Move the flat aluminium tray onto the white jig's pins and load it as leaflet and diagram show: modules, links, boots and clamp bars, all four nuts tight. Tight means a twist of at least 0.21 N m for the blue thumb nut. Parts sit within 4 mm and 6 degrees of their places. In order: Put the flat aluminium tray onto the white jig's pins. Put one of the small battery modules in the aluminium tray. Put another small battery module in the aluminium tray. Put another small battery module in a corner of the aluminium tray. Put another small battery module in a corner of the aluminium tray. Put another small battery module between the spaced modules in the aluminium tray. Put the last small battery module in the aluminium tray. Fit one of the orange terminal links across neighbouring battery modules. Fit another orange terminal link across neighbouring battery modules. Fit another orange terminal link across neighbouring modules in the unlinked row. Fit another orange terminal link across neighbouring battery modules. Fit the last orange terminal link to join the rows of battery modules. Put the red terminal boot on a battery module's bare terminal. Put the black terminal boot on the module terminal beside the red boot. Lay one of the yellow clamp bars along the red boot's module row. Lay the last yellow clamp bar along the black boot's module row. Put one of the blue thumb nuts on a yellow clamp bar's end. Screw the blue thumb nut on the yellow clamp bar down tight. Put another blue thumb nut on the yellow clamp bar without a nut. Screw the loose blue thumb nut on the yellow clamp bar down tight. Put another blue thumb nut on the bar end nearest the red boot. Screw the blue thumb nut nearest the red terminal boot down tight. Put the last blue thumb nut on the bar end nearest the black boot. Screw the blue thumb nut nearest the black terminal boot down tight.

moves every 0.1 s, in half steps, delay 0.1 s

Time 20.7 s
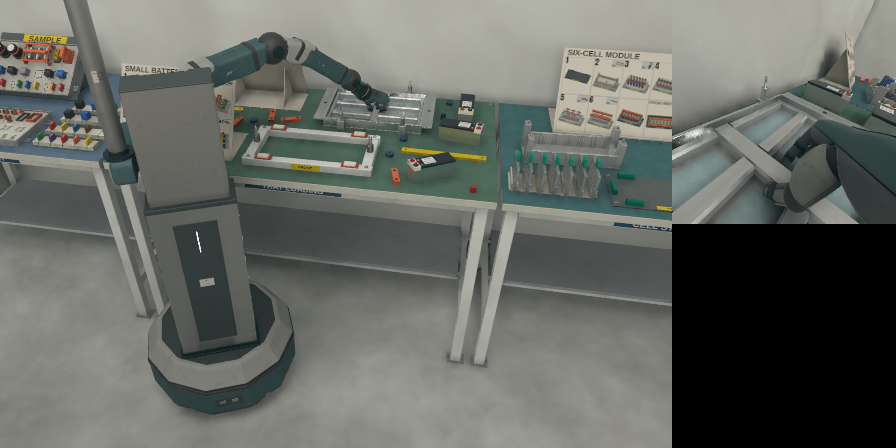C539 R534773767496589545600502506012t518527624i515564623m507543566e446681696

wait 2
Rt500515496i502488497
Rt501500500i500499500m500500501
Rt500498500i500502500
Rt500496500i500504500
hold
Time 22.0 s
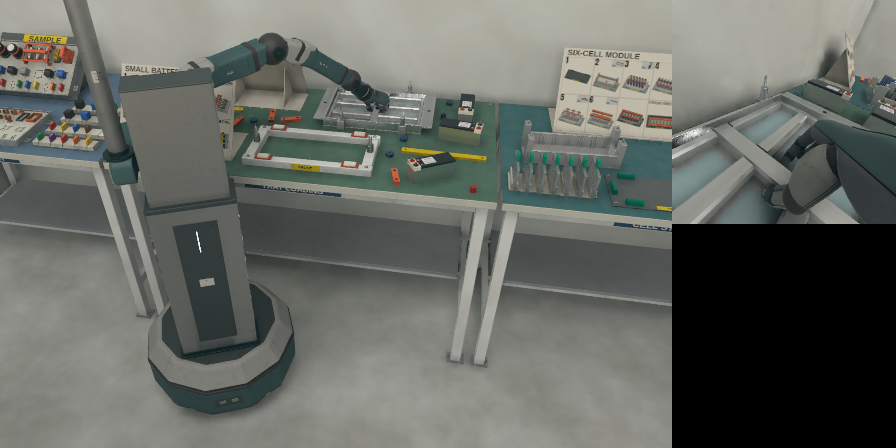C539 R534773767496589545600502505015t519524624i516565623m507543565e446682696

Rt498519495i502487497m500500505
Rt499529490i503478493m500501501
Rm500500497
Rt499529491i503478493m500500497
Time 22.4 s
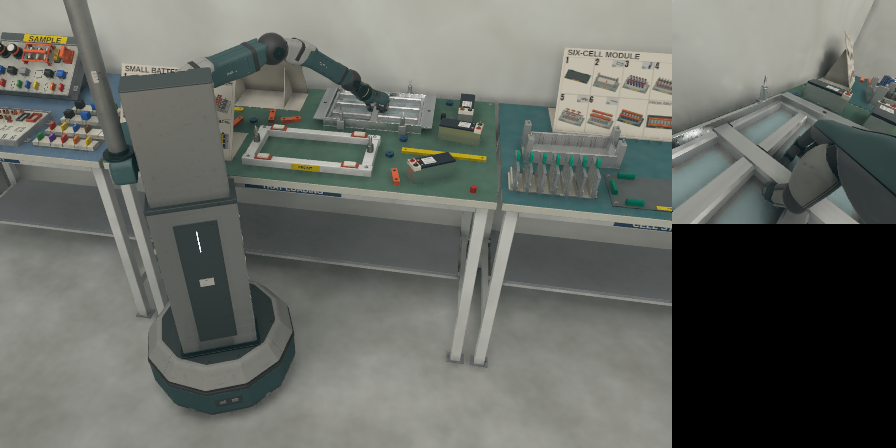C539 R534773767496589545600501505013t519526623i516564623m507544568e446682696

Rm500500497
hold
Rt499529490i503478492m500500497
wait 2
Rm500501499
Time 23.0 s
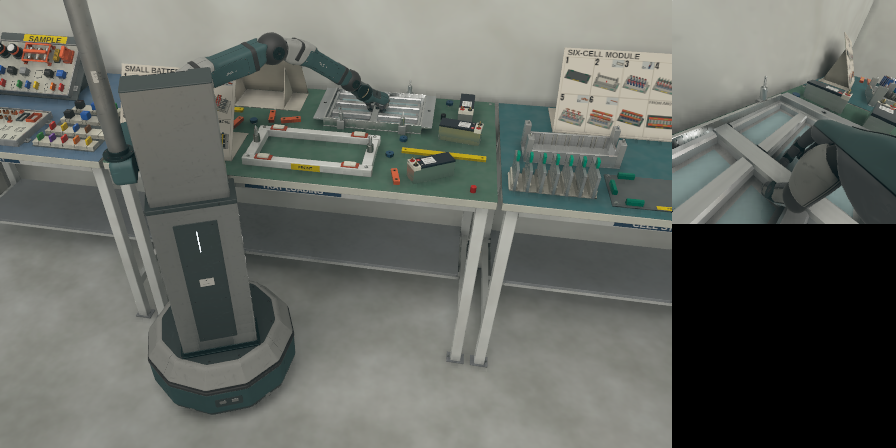C539 R534773767497589545600501505013t519526624i516563623m507544563e446682696

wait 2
Rt499515496i501489497
Rt501500500i500499500m500499500
Rt500498500i500502500
Rt500496500i500504501
hold
Rt499498500
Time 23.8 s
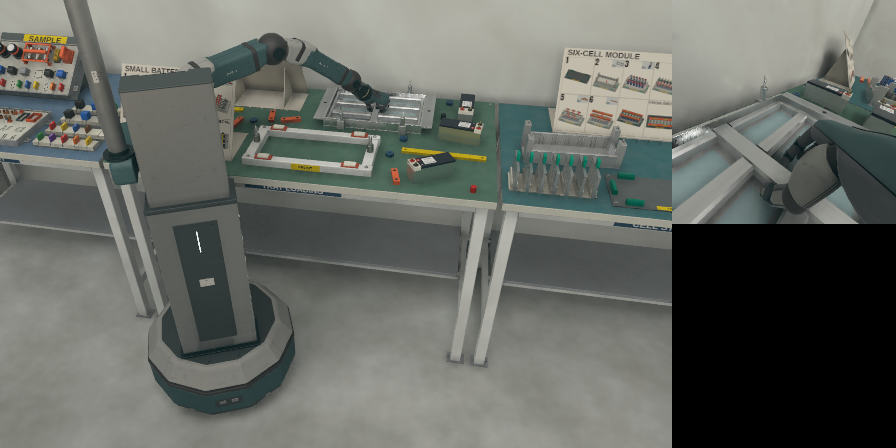C539 R535774767497589545600501505016t521523623i517563622m507544563e447682696

R496528500t498498500i499505501
R496530500i499507502
hold
R496530501t497498501i498508502
Rt495508500i499500502m500500510
Rt496520496i501489498m500500507
Rt498529491i503479493m500501502
Rm500500497
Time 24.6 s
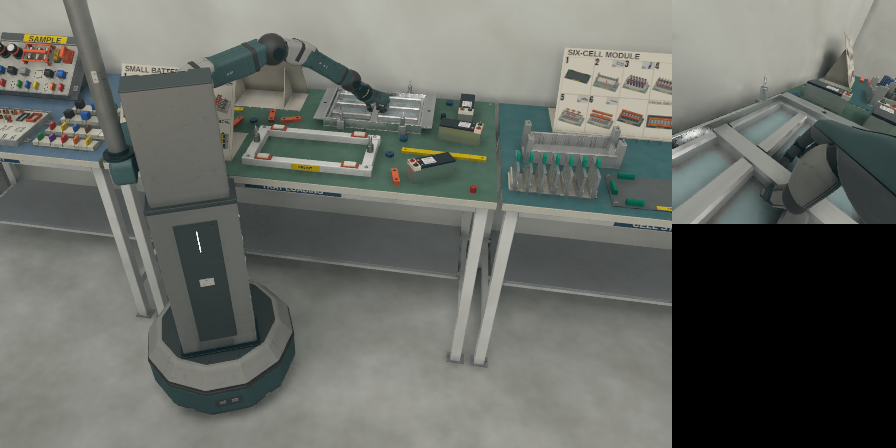C539 R535774767497589546600501505014t520524624i516563623m507543570e447682696

Rt498529490i503478492m500500497
Rt498529490m500500497
R496532501
hold
Rm500501498
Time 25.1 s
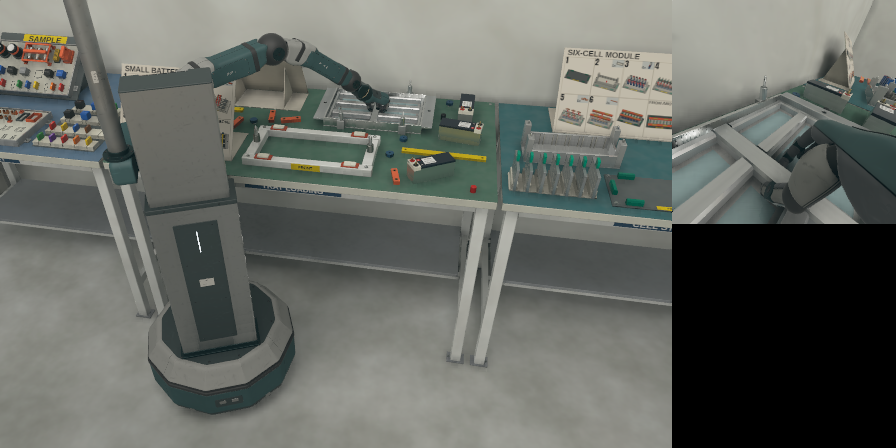C539 R535774767497589546600501505013t520525624i517563623m507544564e447682696

hold
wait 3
R496514501
R496500501
R496494501
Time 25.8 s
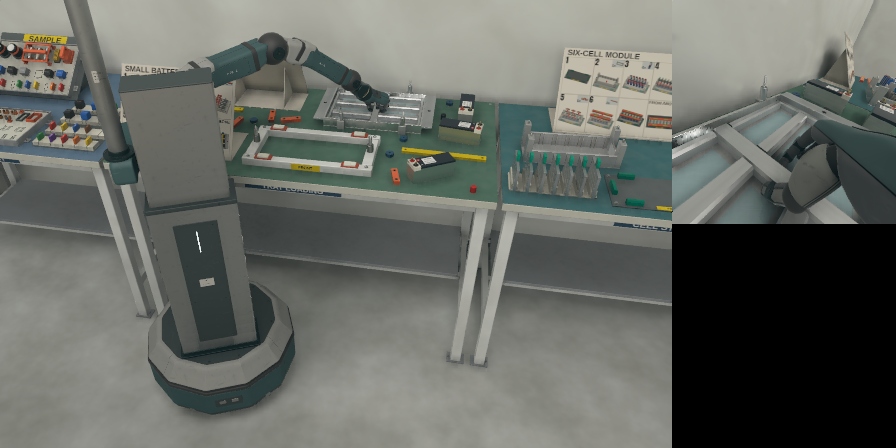C539 R535773767496589545600502505013t520525624i517563623m507545563e446682696

R496490501
R498486501
R498482501i503476490m500500499
R498476501
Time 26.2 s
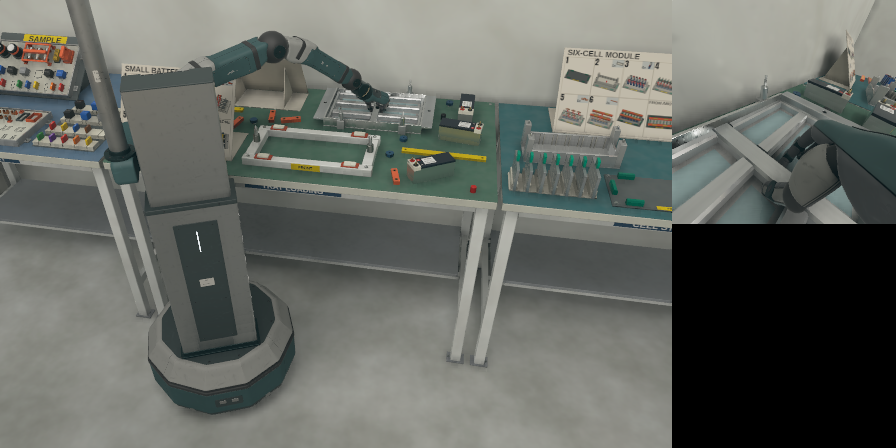C539 R534773767495590544600503505013t519526624i515564624m507545563e446680696

R498472501
R499468503
R497468503t502530489i505473489
R496488501t500515494i502489496
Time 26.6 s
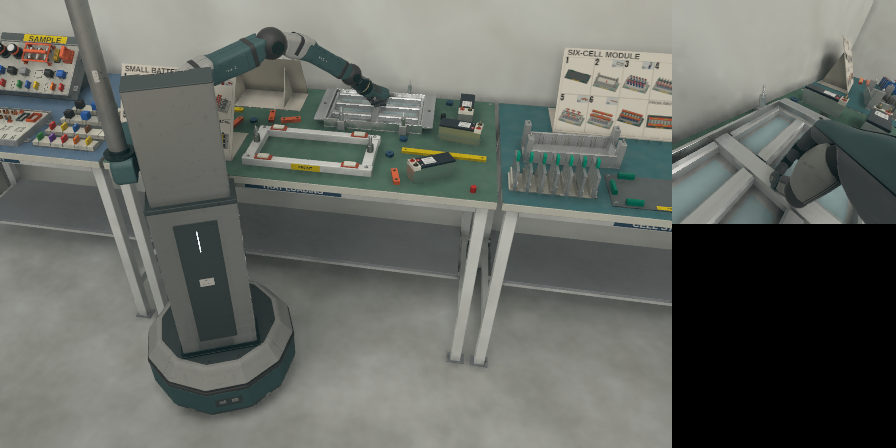C539 R534768766496589545600502505000t518541620i518550619m507545562e446677695

R500486504t500516494i502487496
R498482501t497493505i497510506m499499512
R497482499t497495504i497509505
R500490500t498498503i497505503
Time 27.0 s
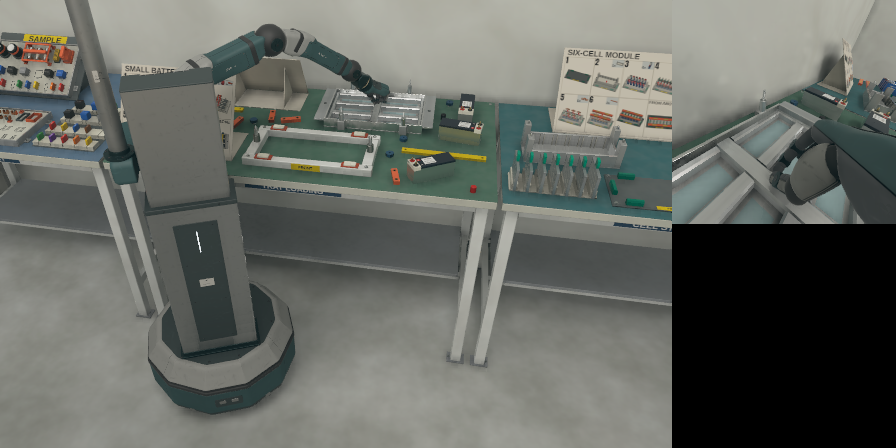C539 R534764767495589545600502505000t516538623i517557625m506543571e445674695

Rt499503501i499498501
Rt500505500i500495500
Rt500489500i499509500
Rt500481500i499519500
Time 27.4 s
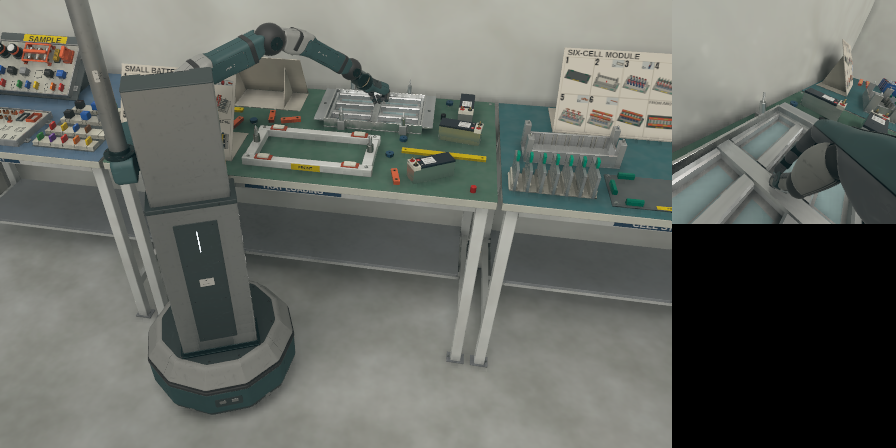C539 R534763767495589545600503505000t515539624i516556626m506544574e445674695

Ri499517500
hold
Rt500496500
hold
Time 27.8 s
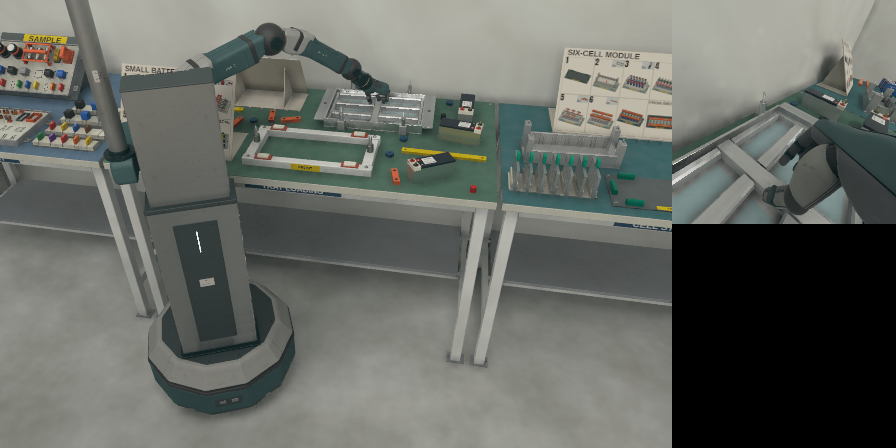C539 R534764767495589545600503505022t515522624i515573626m506544574e445674695

hold
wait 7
R497518497498498501500t500501500i500499500
R494536496
R497540497497498499500
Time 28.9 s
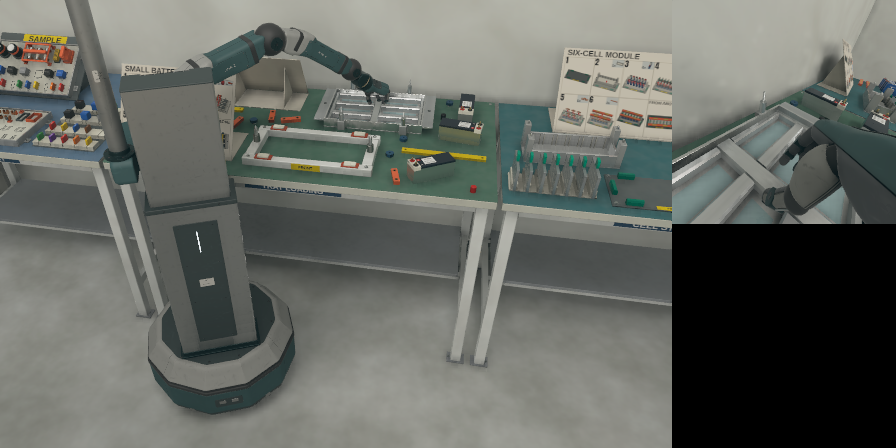C539 R534765767495590544600503506023t515521625i515573626m506544574e445674695

R499532498
R499516498500500500500
R499506498
hold
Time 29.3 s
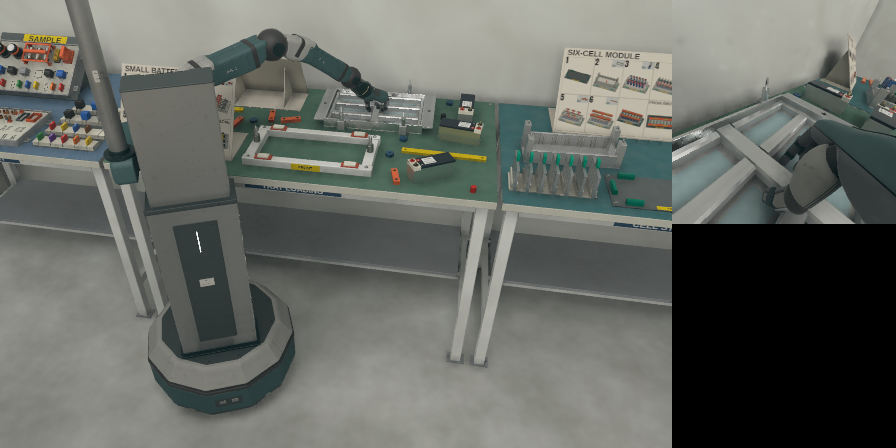C539 R533772766495590543600503507022t515521625i515572626m506544574e446678696

hold
R500504500
R499508503
hold
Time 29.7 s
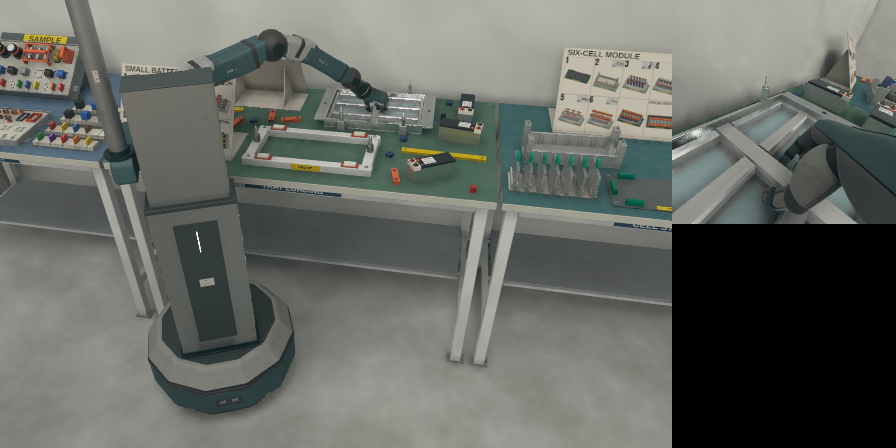C539 R533773766495590543600503507022t515521625i515572626m506544574e446679696

hold
hold
Rt500506500i500493500
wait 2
Rt500502499i500495498
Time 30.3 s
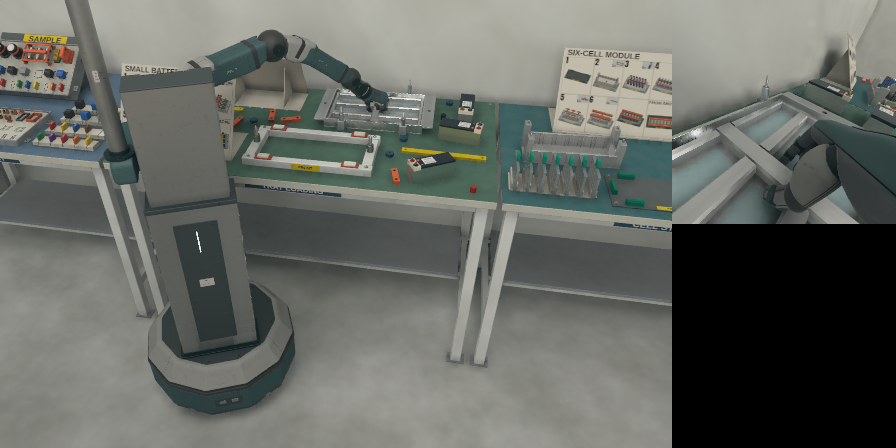C539 R534773766495590543600502507015t515526625i515570626m506544574e446679696

R497504499t501505498i501491497m500500498
Rt501509497i502487496m500500497
Rt501514496i502483495
Rt501521493i503476492m500500497
Rt501524492i503473490m500500497
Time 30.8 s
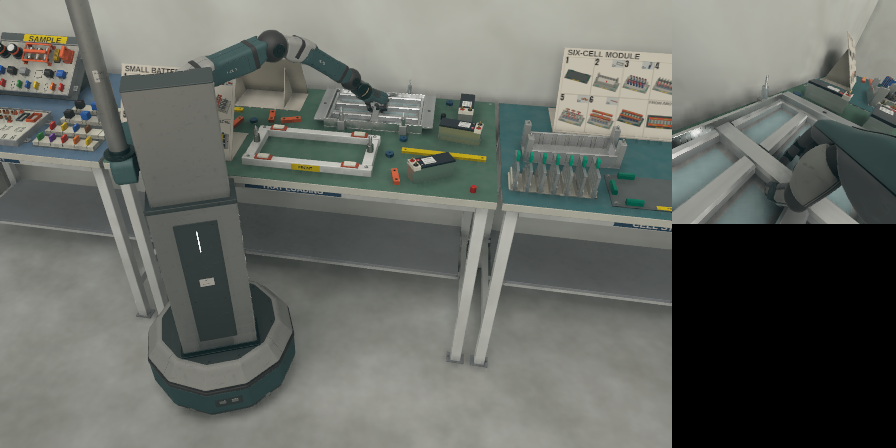C539 R534773766495590543600502507012t516528623i516568625m506544571e446679696

Rm500500497
Ri505474491m500500497
Rt502526490i505471489m500500497
Rt502527490m500500497
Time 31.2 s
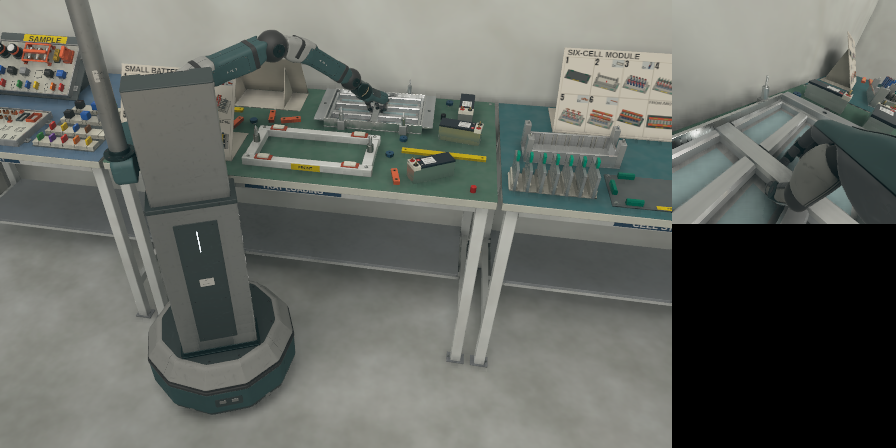C539 R534773766495590543600503507012t517529624i518568625m506544567e446679696

Ri502470488m500500497
Rm500500497
hold
Rm500501498
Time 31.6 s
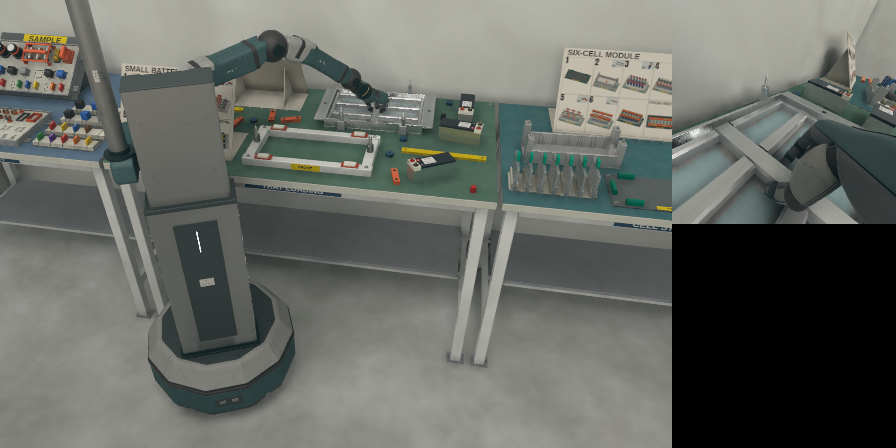C539 R534773766495590543600503506012t516528624i515566625m506544564e446679696

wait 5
R496500501
R496498501
R496494501
R496492501
R496488501
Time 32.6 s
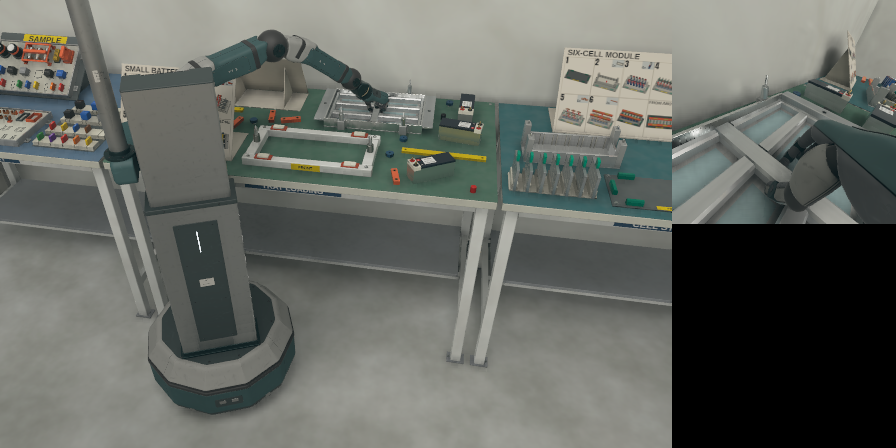C539 R534773766495590543600503507012t516528624i515567625m506545563e446679696

R496484501
R498480501
R498476501t500527489
hold
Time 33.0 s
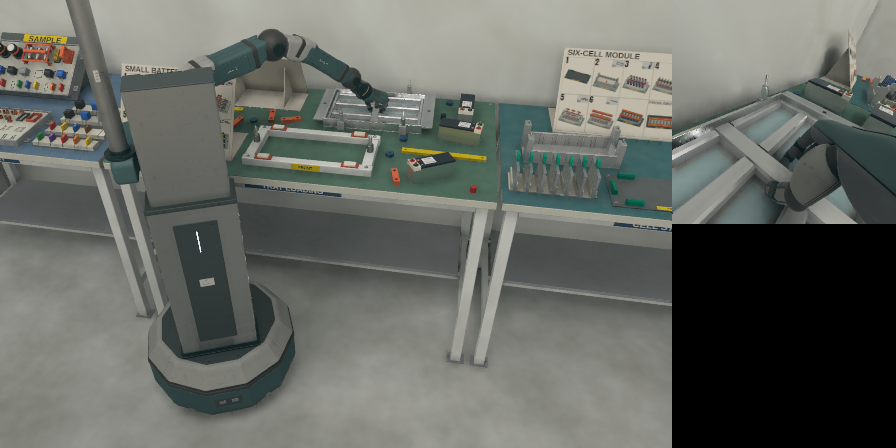C539 R533772766494590543600504507012t515528624i515567625m506545562e446678696

hold
R499482503
Rt505527489
Rt505525491i504476490
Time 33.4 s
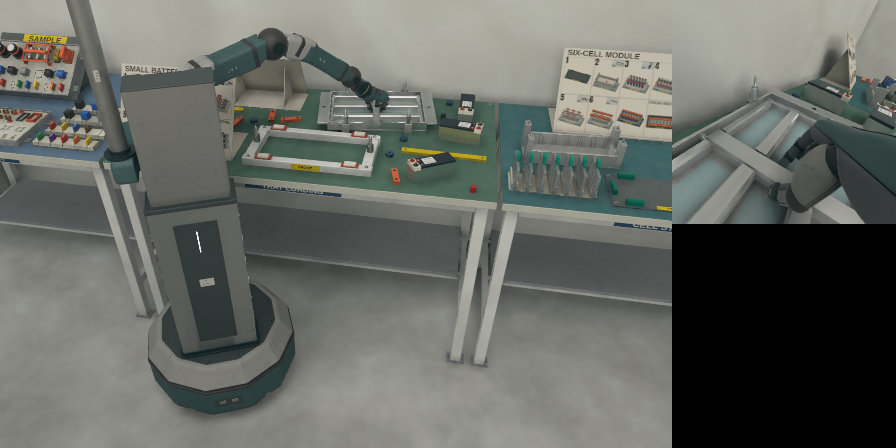C539 R534768767495590544600502506000t514540620i518551620m506545562e446676696

R498508501i502487495
R498500501t504516494i502486494
R497492499t501494505i496509505m500499512
Rt501496504i496508504
